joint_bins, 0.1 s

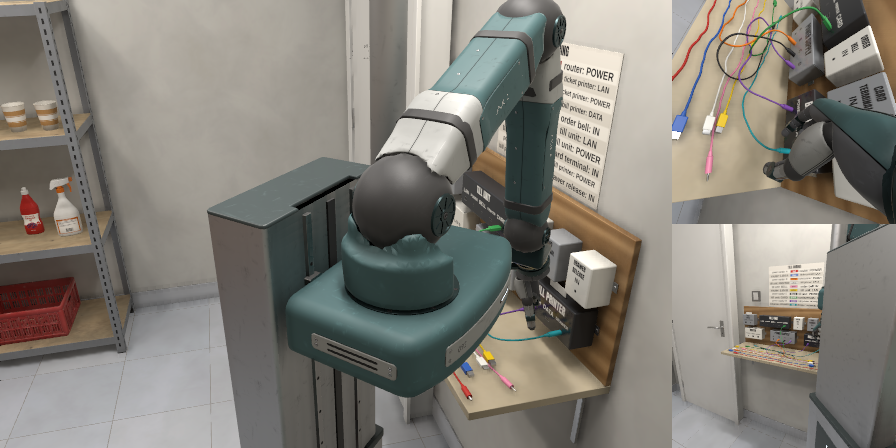R joints -84 55 116 -20 -25, 106 469 1014, 25 -11 -96, -25 95 -18, 32, tips 15 15 124, 15 81 125, 6 44 74. Torso joints 936. Base. Camera 341 -522 1664, -53 74 -41, 82 57 -3

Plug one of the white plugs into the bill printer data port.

128 128 133 117 142 49 128 130 128 128 125 128 128 128 128 128 128 128 128
